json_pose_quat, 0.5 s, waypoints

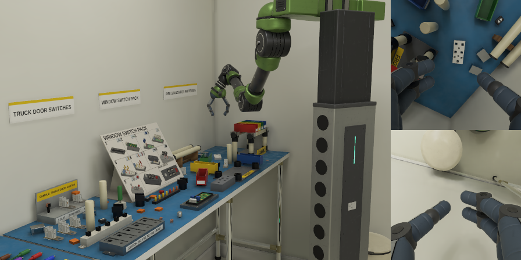R 220 -482 120, 0 1 -100, 61 79 0, 13, tips 0 -15 146, 12 14 147, -12 15 147. L 676 105 261, -2 -2 -100, 50 86 -3, 53, tips 0 35 145, 12 -34 146, -12 -34 146. Base. Camera -1345 1408 545, 86 -49 -16, -50 -87 -1
{"right": {"position": [0.220, -0.482, 0.120], "rotation": [0.003, -0.323, -0.947, -0.003], "gripper": 0.013, "thumb": [0.000, -0.015, 0.146], "index": [0.012, 0.014, 0.147], "middle": [-0.012, 0.015, 0.147]}, "left": {"position": [0.676, 0.105, 0.261], "rotation": [0.005, -0.260, -0.966, 0.013], "gripper": 0.053, "thumb": [0.000, 0.035, 0.145], "index": [0.012, -0.034, 0.146], "middle": [-0.012, -0.034, 0.146]}, "base": [0.000, 0.000, 0.000]}

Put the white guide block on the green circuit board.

{"right": {"position": [0.220, -0.480, 0.122], "rotation": [0.001, -0.323, -0.947, -0.001], "thumb": [0.000, -0.016, 0.146], "index": [0.012, 0.015, 0.147]}, "left": {"position": [0.675, 0.108, 0.262], "rotation": [0.004, -0.259, -0.966, 0.015], "thumb": [0.000, 0.036, 0.145], "index": [0.012, -0.035, 0.146], "middle": [-0.012, -0.035, 0.146]}, "base": [-0.002, 0.003, 0.000]}
